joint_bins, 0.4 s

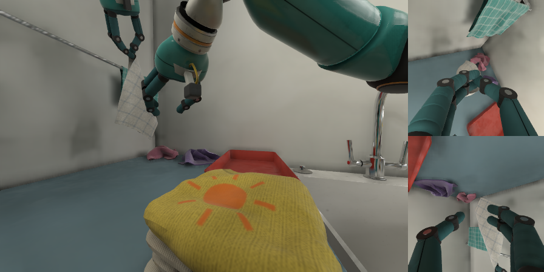R joints 101 41 -56 123 42 -87 -19, 515 60 208, 75 38 -54, -46 89 -1, 40, tips 0 -29 146, 12 28 147, -12 28 147. L joints 155 -15 107 83 -94 -74 97, 633 199 394, 69 14 -71, 55 -73 39, 0, tips 0 4 145, 12 -1 145, -12 -2 147. Torso joints 432. Base. Head -3 3. Camera 194 -5 156, 100 -5 -5, -5 -100 0

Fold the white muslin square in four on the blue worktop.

128 128 128 128 128 128 128 82 128 128 128 128 128 128 128 128 128 120 121 115 128 112 135 134 0 128 128 128 128 128 128 128 128 128 128 128 128 128 128 128
